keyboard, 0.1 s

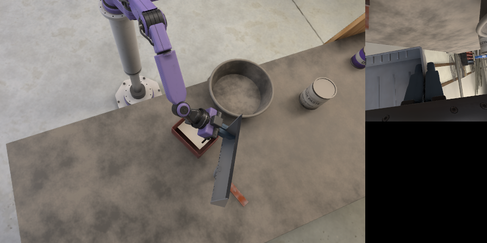R 221 831 261, 85 48 -23, 24 4 97, 7. Camera 1848, 6 94 35, 100 -6 0

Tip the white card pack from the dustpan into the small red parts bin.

> a1 x7
